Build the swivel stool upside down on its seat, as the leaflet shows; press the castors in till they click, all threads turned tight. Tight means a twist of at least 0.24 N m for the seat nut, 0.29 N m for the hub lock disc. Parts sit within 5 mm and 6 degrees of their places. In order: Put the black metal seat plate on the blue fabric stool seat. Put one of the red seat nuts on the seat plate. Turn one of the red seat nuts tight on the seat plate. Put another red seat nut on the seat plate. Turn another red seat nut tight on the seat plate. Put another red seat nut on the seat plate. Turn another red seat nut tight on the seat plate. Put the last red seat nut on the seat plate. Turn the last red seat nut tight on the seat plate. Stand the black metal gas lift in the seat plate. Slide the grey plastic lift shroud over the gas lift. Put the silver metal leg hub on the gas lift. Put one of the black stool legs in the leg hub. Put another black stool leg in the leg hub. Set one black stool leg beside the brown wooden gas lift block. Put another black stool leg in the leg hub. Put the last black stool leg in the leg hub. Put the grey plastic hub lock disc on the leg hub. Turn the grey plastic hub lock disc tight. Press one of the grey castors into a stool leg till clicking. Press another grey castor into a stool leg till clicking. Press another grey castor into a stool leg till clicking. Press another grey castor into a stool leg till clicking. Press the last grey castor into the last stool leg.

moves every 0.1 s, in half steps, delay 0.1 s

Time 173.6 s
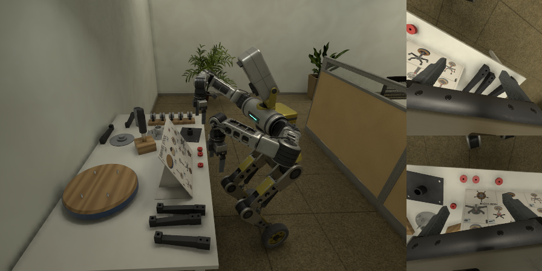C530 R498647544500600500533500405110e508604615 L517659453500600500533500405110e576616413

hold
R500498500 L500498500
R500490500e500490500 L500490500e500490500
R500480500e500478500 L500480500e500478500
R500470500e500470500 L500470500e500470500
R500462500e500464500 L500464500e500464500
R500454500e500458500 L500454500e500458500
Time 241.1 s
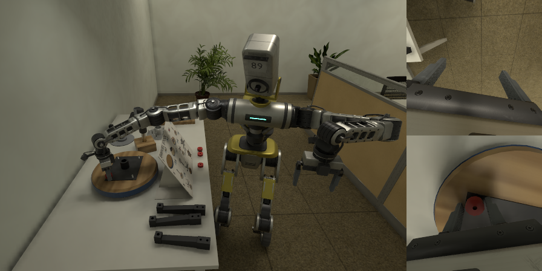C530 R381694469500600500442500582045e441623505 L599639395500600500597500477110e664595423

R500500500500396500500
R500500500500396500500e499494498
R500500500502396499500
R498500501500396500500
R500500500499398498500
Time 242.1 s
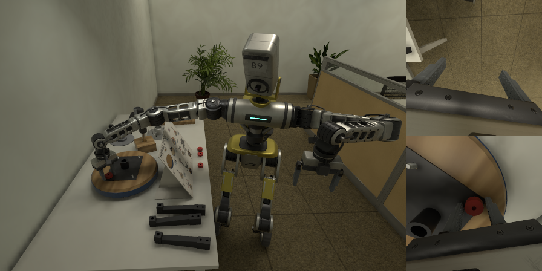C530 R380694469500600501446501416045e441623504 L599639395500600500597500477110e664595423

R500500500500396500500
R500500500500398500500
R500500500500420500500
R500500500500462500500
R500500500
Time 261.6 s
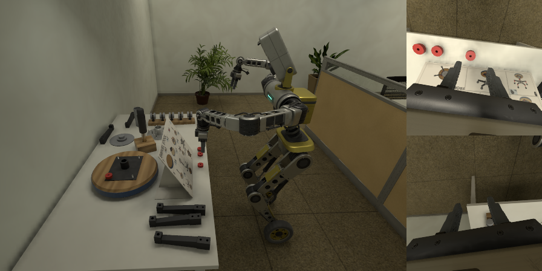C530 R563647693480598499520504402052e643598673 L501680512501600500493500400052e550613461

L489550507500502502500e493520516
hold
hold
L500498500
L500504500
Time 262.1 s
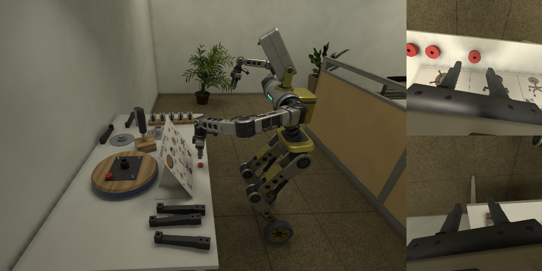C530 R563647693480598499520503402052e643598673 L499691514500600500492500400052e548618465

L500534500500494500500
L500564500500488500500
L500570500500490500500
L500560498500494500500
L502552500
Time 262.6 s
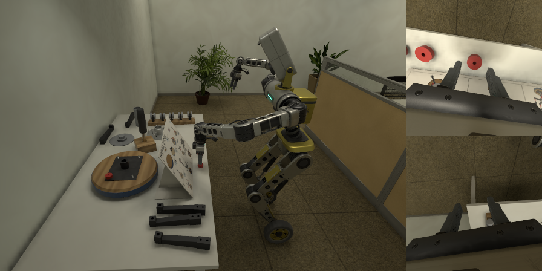C530 R563647693480598499520503402052e643598673 L498702514500600500498500400052e548624467

L500542500e500516510
L500522500
L500506500
hold
hold
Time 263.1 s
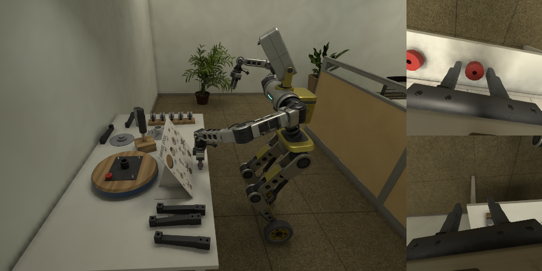C530 R563647693480598499520503402052e643598673 L499711514500600500499500400052e548628469

L500500500500500500495
hold
L500500500500500500495
hold
L500500500500500500495
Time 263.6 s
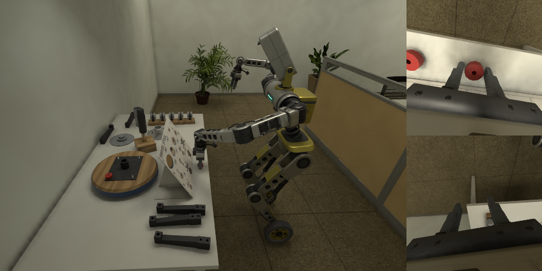C530 R563647693480598499520503402052e643598673 L499711514500600500499500400042e548628469

hold
L500500500500500500495
hold
hold
L500500500500500500495
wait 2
L500464500500498500500
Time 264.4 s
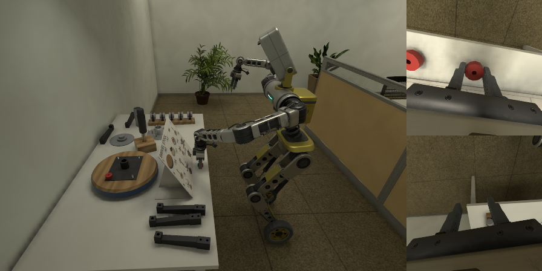C530 R563647693480598499520503402052e643598673 L499711514500600500499500400035e548628469

L498428500500494500500
L494408499500484500500
L491404498500476500500e499448488
L487400499500472500500
L487398497500470498500
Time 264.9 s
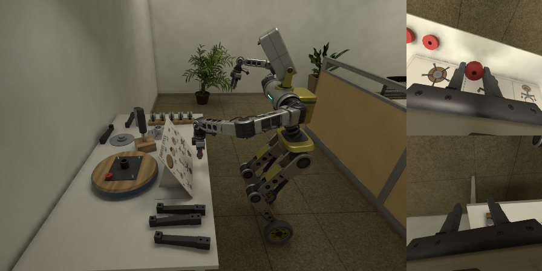C530 R563647693480598499520503402052e643598673 L497690514499600500513500401035e548619466

L487400497500470498500
L485400497500472500500
L485400499500472500500e498450511
L485400499500470500500e501450512
L485400497500470500500e500454516
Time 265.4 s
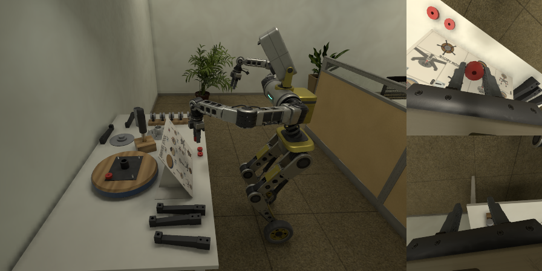C530 R563647693480598499520503402052e643598673 L493662513500600500540500408035e548606466

L485400497500472500500e501454520
L487400497500472500500e503452522
L487408499500472500500
L492444500500484500500
L498482500
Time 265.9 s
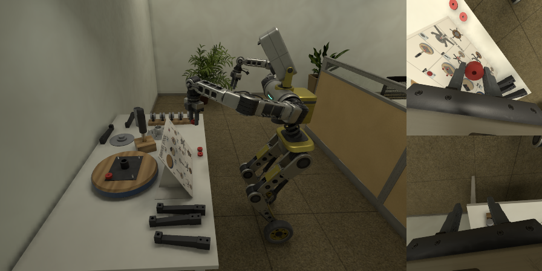C530 R563647693480598499520504402052e643598673 L490636512500600500563500422035e548593472

hold
hold
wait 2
L498502498500498500500
hold
hold
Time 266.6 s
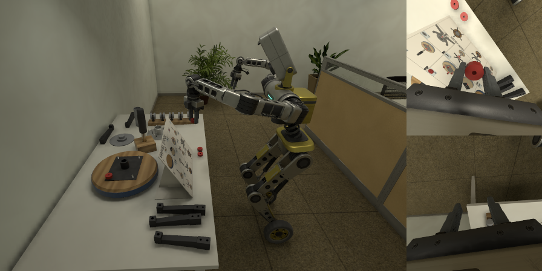C530 R563647693480598499520503402052e643598673 L489635512500600500563500422035e548592472

hold
B503500500
B511500499
B523500498
B536500498
B546500497
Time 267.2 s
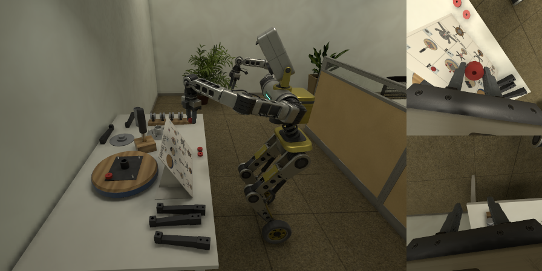C530 R559647693479598499519504402052e639598673 L485635513500600500563500422035e543592472

B553500496
B559500496
B563500496
B564499496
B562499496
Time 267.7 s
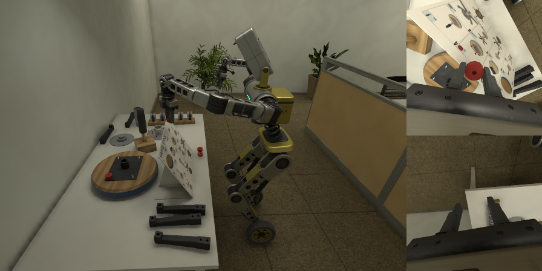C530 R530647692479598500518504402052e610598672 L454635513500600500562500422035e512592473

B558500496
B552500496
B544500497
B534500497
B523500498
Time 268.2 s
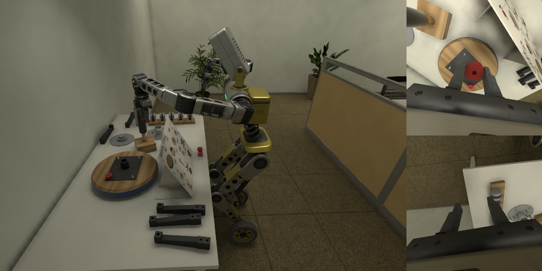C530 R501647693480598500517503401052e581598671 L423635515500600500561500421035e481592474

B511500499
hold
hold
hold
hold
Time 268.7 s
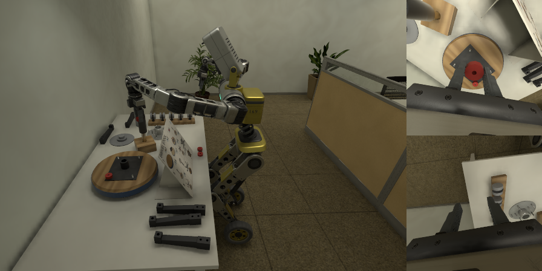C530 R496647693480598500516503401052e576598671 L417635516500600500561500420035e474592474

hold
hold
L493540496500482500500
L485582492500462500500
L483598490500456500500
L483594490500456500500
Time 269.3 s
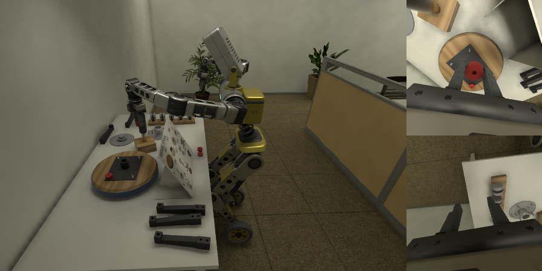C530 R496647693480598500516503401052e576598671 L415644515500600500571500430035e473597473

L485594492500456500500e492538502
L485596490501456502500
L483594490501456502500
L483594490500456500500
L483594492500456500500
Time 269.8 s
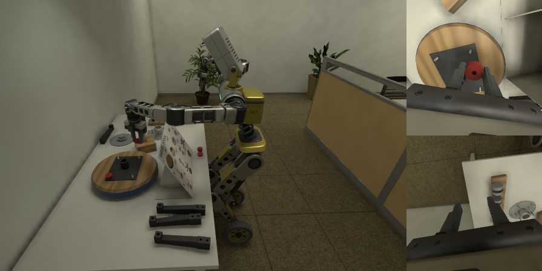C530 R496647693479598500516503401052e576598671 L410670512500600500594500465035e471609473

L485586492501460502500
L492552494501474502500
L498516499
hold
hold
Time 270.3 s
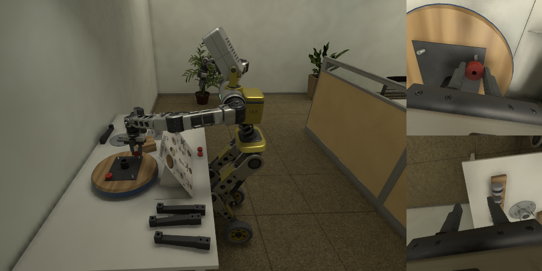C530 R496647693480598500516504401052e576598671 L407688510499600500600501494035e470619477

L500500500
hold
hold
L502498501
hold
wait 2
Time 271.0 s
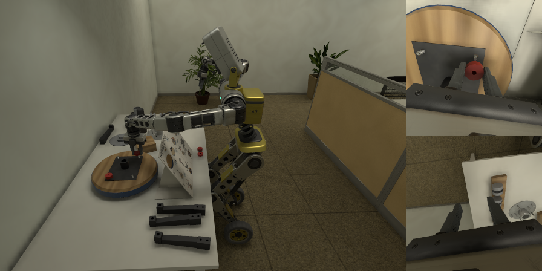C530 R496647693480598500516503401052e576598671 L408687510499600500600501493035e470618476

L499502511
L501504520499500498500e495496520
L503510518
L500514506
L500516500
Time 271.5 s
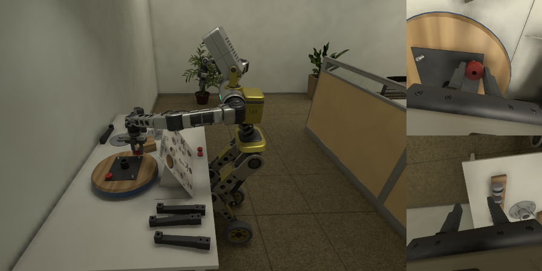C530 R496647693480598500516503401052e576598671 L408689514500600500600500493035e470618479

L500512500
L500510500
L500512500
hold
hold
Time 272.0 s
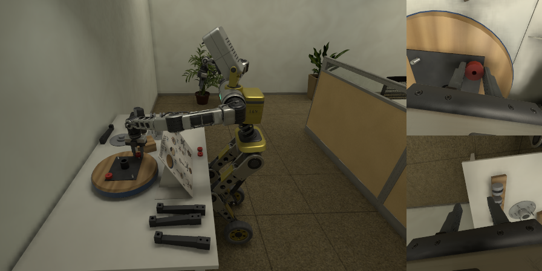C530 R496647693480598500516503401052e576598671 L408692514500600500600500493035e470620480

hold
L500506500
L500510500500508500500
L500508500500544500500
L500504500500584500500
L500502500500602500500
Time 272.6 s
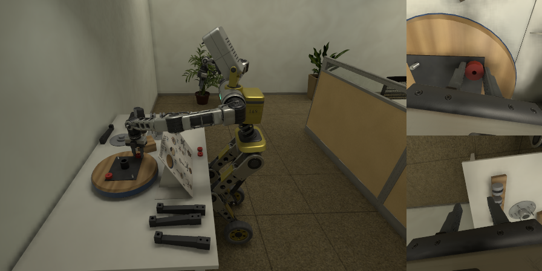C530 R496647693480598500516503401052e576598671 L408694514500600500598500479035e470622481

L500502500500604500500e500498500
L500502500500604500500
L500502500500604500500
L499502498500604500500
L499502498500604500500e500496500
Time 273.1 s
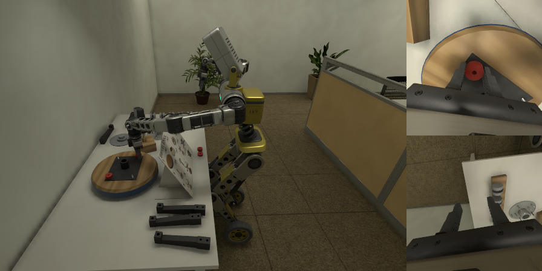C530 R496647693480598500516503401052e576598671 L408694514500600500537500407035e470622481

L499502498500604500500
L499502498500604500500
L499502498500604500500
L499502498500604500500
L499502498500604500500e501498498
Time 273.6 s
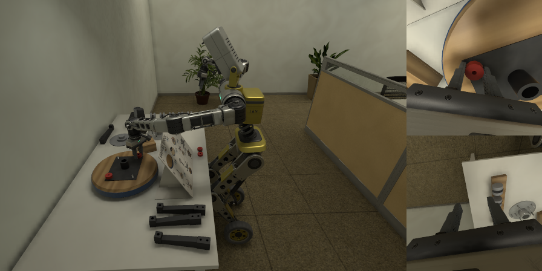C530 R496647693480598500516503401052e576598671 L408694514500600500443500418035e470623480

L499502498500604500500
L499502498500604500500
L499502498500606500500
L499502498500606500500e500498500
L499502498500604500500
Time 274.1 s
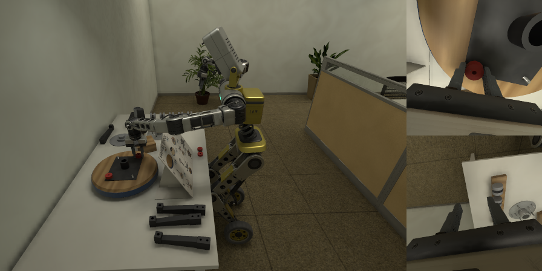C530 R496647693480598500516503401052e576598671 L408694514500600500400500502035e470623480

L499502498500604500500
L499502498500604500500
L499502498500604500500e499498502
L499502498500604500500
L499502498500604500500
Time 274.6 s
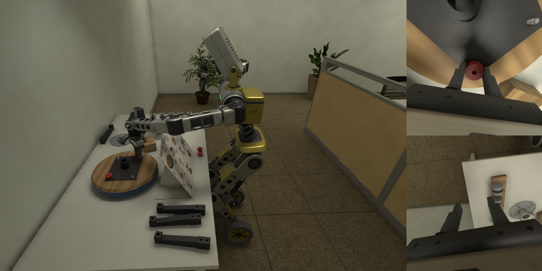C530 R496647693480598500516503401052e576598671 L408694514500600500447500585035e470623480

L499502498500596500500
L499502498500560500500
L499502498500522500500
hold
hold
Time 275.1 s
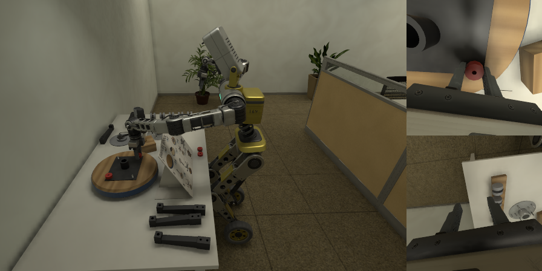C530 R496647693480598500516503401052e576598671 L408694514500600500511500599035e470624480

L499502498500500500510
hold
hold
hold
L499498502500492500500
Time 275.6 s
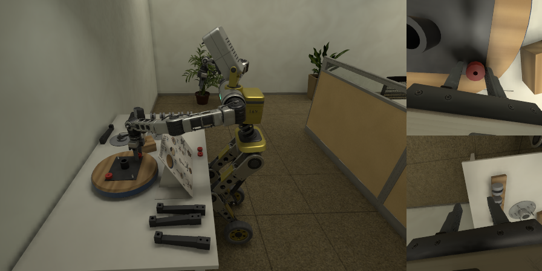C530 R496647693480598500516503401052e576598671 L408694513500600500511500599045e470624480

L499498502500454500500e499494502
L501500502500414500500
L500500500500398500500
L500500500500394500500e500496500
L500500500500394500500
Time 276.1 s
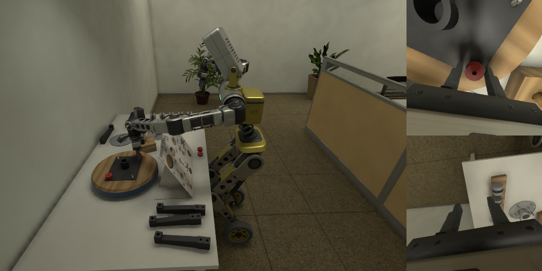C530 R496647693480598500516503401052e576598671 L408694514500600500459500591045e470624480

L500500500500394500500
L502502499500394500500
L500500500500394500500e498496501
L500498500500394500500
L500498500500394500500
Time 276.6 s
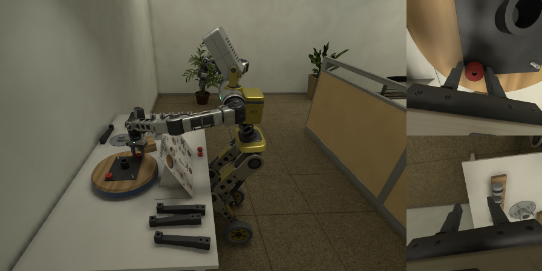C530 R496647693480598500516504401052e576598671 L408694513500600500401500514045e470623480

L500500500499394498500
L500500500499394498500e501496504
L500500500500394500500
L500500500500394500500
L500500500500394500500e499496502
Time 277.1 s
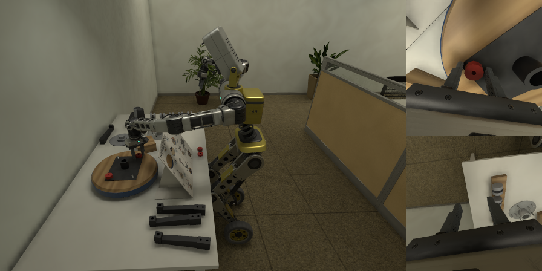C530 R496647693480598500516503401052e576598671 L408694514500600500435500424045e470623480

L500500500500394500500
L500500500500394500500
L500500500500394500500
L500500500500394500500e500494500
L500500500500394500500
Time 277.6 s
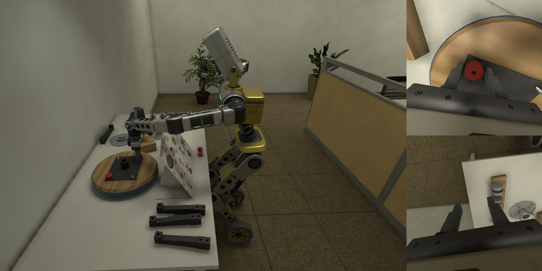C530 R496647693480598500516503401052e576598671 L408694513500600500530500404045e470623480

L500500500500394500500
L500500500500394500500
L500500500500394500500e500494500
L500500500500394500500
L501498502500394500500
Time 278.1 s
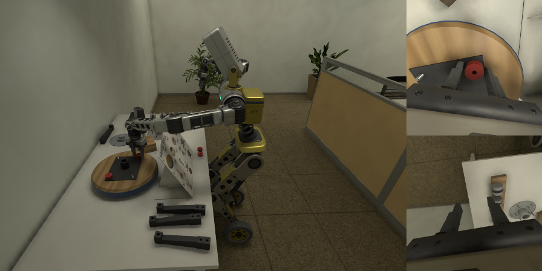C530 R496647693480598500516503401052e576598671 L408694513500600500597500474045e470622481

L500500500500400500500
L500500500500438500500
L500500500500478500500
L500500500
hold
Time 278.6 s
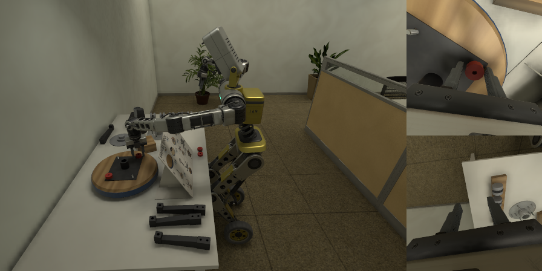C530 R496647693480598500516503401052e576598671 L408694514500600500591500541045e470622481

L500500500500502500495
hold
L500500500500500500495
hold
L500500500500500500495
